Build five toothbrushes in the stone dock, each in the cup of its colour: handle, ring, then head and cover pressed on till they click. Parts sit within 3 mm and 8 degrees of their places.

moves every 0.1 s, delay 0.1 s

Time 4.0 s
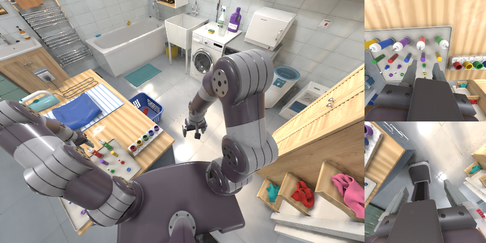C557 R513660332500600501598500520094e526542300 L358676315501600500581499558042e395565288

L455511475500487501500
L464509480499488501500
L477506486499490501500
L489502493500493502500
hold
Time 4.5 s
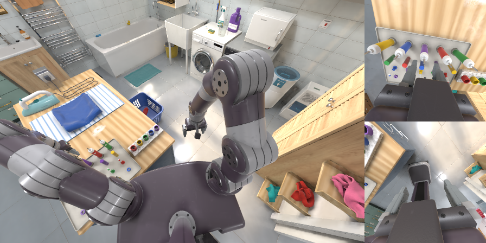C557 R514660332500600501598500520094e526542300 L340681305501600500568499573042e384575283

L501499499
hold
hold
hold
L501498499
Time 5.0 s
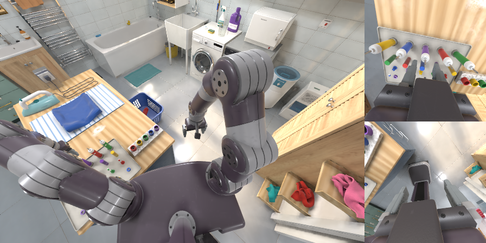C557 R513660332500600501598500520094e526542300 L339681305500600500567500574042e383575282

L502497500
hold
hold
L501499499
hold
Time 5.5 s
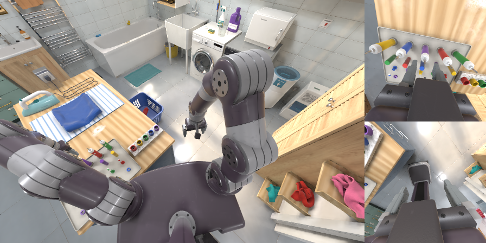C557 R514660332500600501598500520094e526542300 L339681305500600500567500574042e383575282

L501506499
L501519498
L501531498
L501537499
L501533499500500500500
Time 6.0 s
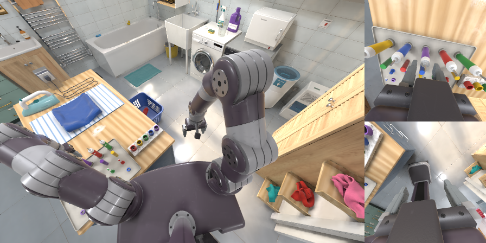C557 R513660332500600501598500520094e526542300 L339690305500600500567500574042e381580283

L502525499
L502514499
hold
hold
hold
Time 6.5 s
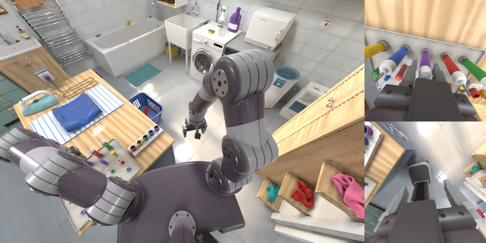C557 R514660332500600501598500520094e526542300 L339700305500600500567500574042e378589284

L501499499500500500481
hold
hold
hold
L502491499500500500495
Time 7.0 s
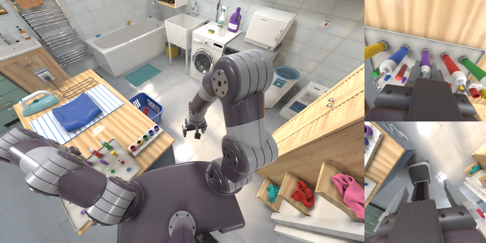C557 R514660332500600501598500520094e526542300 L339700305500600500567500574027e378589284

L503477499
L510465500
L524459501
L536463506
L544471514
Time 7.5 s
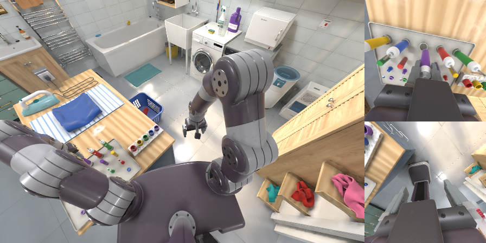C557 R514660332500600501598500520094e526542300 L345686305499600500567500574027e383578284

L547480521
L548487525
L547491527
L548493529
L548495530
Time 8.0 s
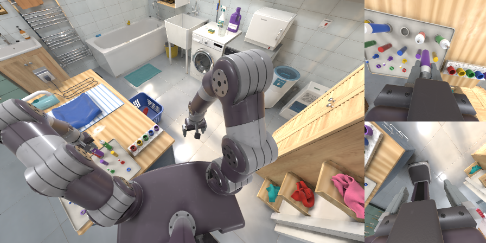C557 R513660332500600500598500520094e526542300 L369678317500600500567501574027e398565290

L547497530
L547498531
L547499531
L546500531
L546501532
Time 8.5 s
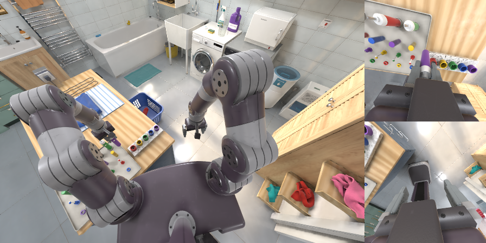C557 R513660332500600501598500520094e525542300 L393677333500600500567500574027e412562300

L546502532500500500500
L546503532
L546503532
L546504532
L546504531
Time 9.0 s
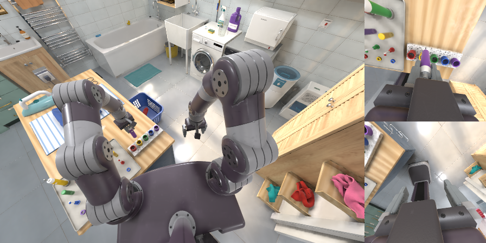C557 R513660332500600501598500520094e525542299 L417679350499600499567501574027e426566309

L546505531
L546505531
L546505531
L542505527501501500500
L533504521
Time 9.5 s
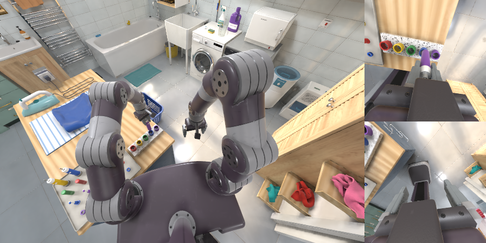C557 R513660332500600501598500520094e525542299 L440682366500600499567501574027e440573318

L522503513
L511501506
hold
hold
hold
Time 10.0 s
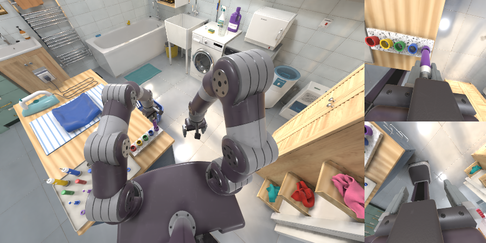C557 R513660332500600501598500520094e525542299 L448683371500600500568500574027e446578321

hold
hold
hold
hold
L500505498
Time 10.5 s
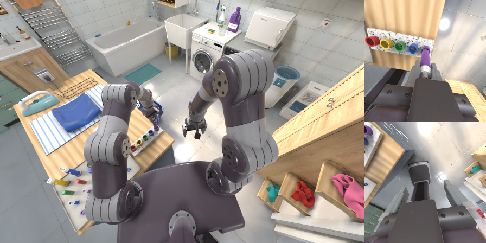C557 R513660332500600501598500520094e525542299 L448683371500600500568500574027e446578321

L500512498
L501517498
L501518498
L500518498
L499516499
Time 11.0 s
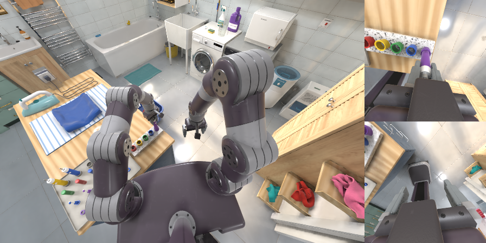C557 R513660332500600501598500520094e525542299 L448691370500600500568500574027e446582323

L499509498
L500503498
hold
hold
L500501498500500500515
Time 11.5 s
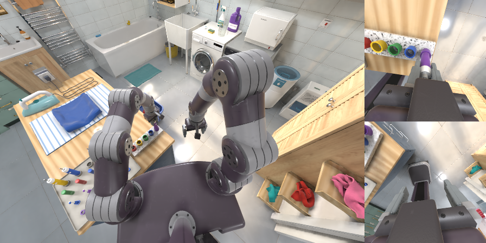C557 R513660332500600501598500520094e525542299 L448694371500600500568500574027e446586324

hold
hold
L500498499
L500496499
L500483499
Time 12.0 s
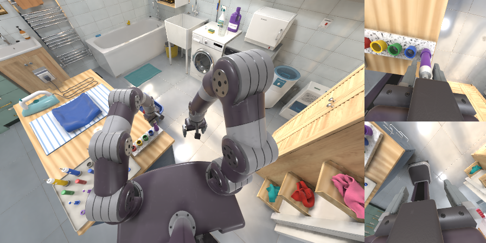C557 R513660332500600501598500520094e525542299 L448695370500600500568500574042e446586324

L499469499
L496455497
L491450493
L480455485
L468464477
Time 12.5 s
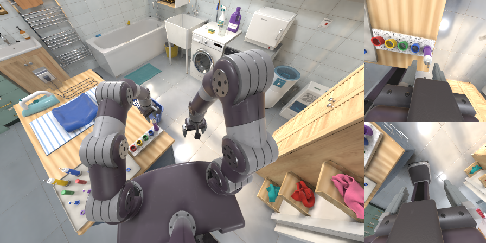C557 R513660332500600500598500520094e525542299 L445676369500600501568500574042e445573318

L459476472
L455485469
L454491468
L454495468
L454498467
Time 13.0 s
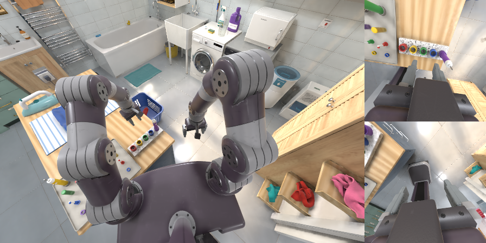C557 R513660332500600500598500520094e525542300 L424666355500600501568499574042e434560307

L453499467
L453501467
L453502467
L454504467499499500500
L453504467
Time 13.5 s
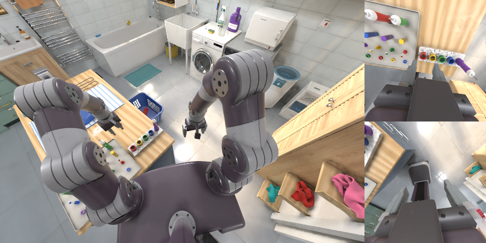C557 R513660332500600500598500520094e525542300 L399667338500600501568499574042e421557299

L453505467
L454506467
L455507468
L454507468
L454507468
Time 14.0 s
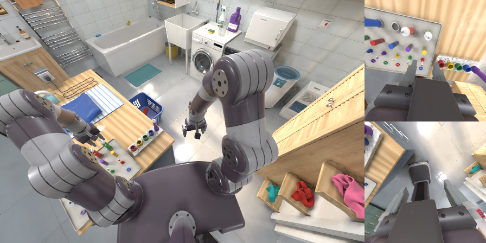C557 R513660332500600501598500520094e526542300 L374670322501600500567499574042e406559291

L454508468
L454509467
L455509468500500501500
L454509468
L455510468
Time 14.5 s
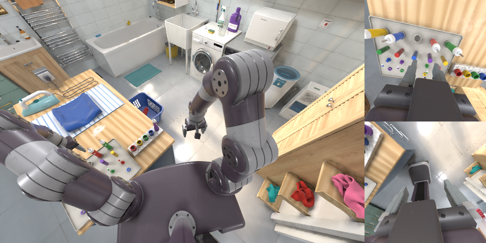C557 R513660332500600501598500520094e526542300 L350675307501600500567499574042e392566283

L455510468
L457510469
L464508473
L473506480
L485503489
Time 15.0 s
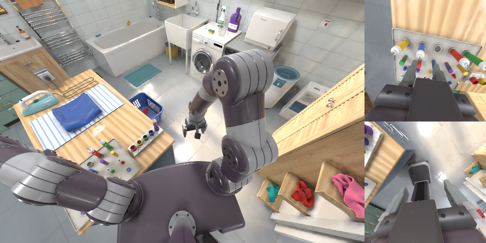C557 R514660332500600501598500520094e526542300 L329680292501600500567500574042e379577275

hold
hold
hold
hold
hold
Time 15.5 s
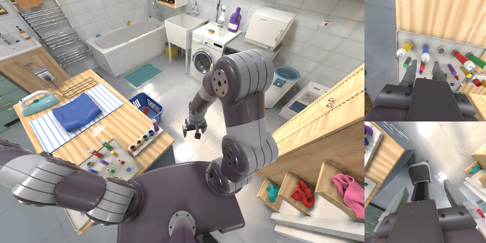C557 R514660332500600501598500520094e526542300 L326680291500600500567500574042e377580273

L501513499
L501527499
L502537499
L502537499
L502530499
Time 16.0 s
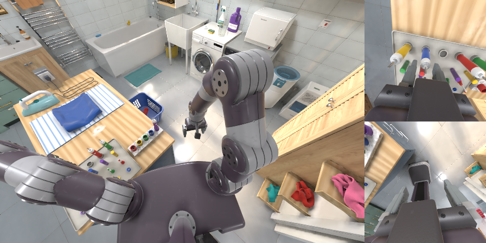C557 R514660332500600501598500520094e526542300 L326692291500600500567500574042e375587274

L501519499
L501509499
hold
hold
L501498500500500500480
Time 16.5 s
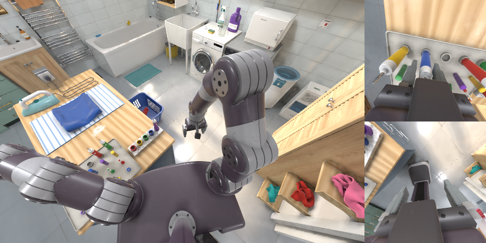C557 R514660332500600501598500520094e526542300 L326700290500600500567500574042e373594274

hold
hold
hold
L502496499
L502483500
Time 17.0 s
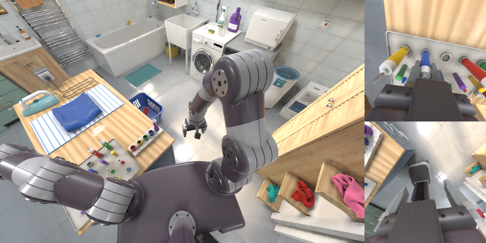C557 R514660332500600501598500520094e526542300 L326700291500600499567500574027e373594275

L505469502
L517461509
L529460517
Re500500499 L539467523e521460514
L544477527
